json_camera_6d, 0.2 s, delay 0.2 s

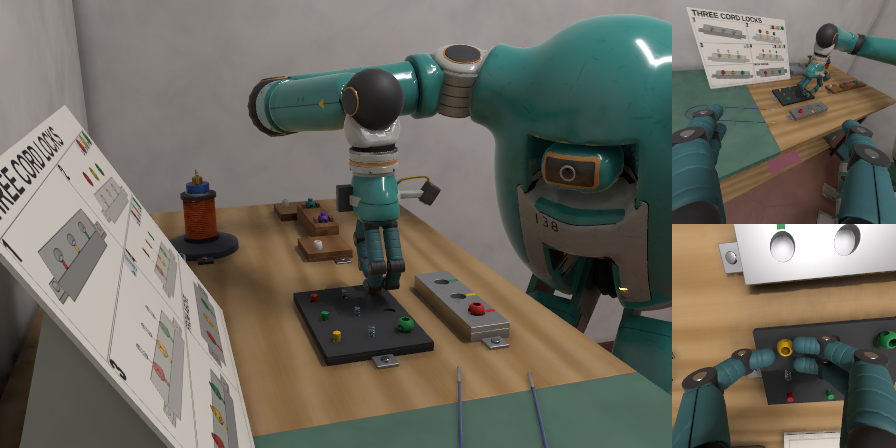R 49 77 833, 2 96 29, 22 28 -94, 17, tips 0 -18 130, 12 16 131, -12 17 131. L 385 -47 559, -90 26 35, 24 -36 90, 126, tips 0 75 145, 12 -74 147, -12 -74 147. Base. Camera 338, -2 -96 -29
{"right": {"position": [0.049, 0.077, 0.833], "rotation": [0.975, -0.084, 0.208, 0.223, 0.276, -0.935], "gripper": 0.017, "thumb": [0.000, -0.018, 0.130], "index": [0.012, 0.016, 0.131], "middle": [-0.012, 0.017, 0.131]}, "left": {"position": [0.385, -0.047, 0.559], "rotation": [-0.356, -0.897, -0.263, 0.243, -0.360, 0.901], "gripper": 0.126, "thumb": [0.000, 0.075, 0.145], "index": [0.012, -0.074, 0.147], "middle": [-0.012, -0.074, 0.147]}, "base": [0.000, 0.000, 0.000]}

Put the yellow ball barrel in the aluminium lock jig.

{"right": {"position": [0.049, 0.089, 0.836], "rotation": [0.974, -0.084, 0.208, 0.223, 0.276, -0.935], "gripper": 0.017, "thumb": [0.000, -0.018, 0.130], "index": [0.012, 0.017, 0.131], "middle": [-0.012, 0.017, 0.131]}, "left": {"position": [0.385, -0.047, 0.559], "rotation": [-0.356, -0.897, -0.263, 0.243, -0.361, 0.901], "gripper": 0.126, "thumb": [0.000, 0.075, 0.145], "index": [0.012, -0.074, 0.147], "middle": [-0.012, -0.074, 0.147]}, "base": [0.000, 0.000, 0.000]}
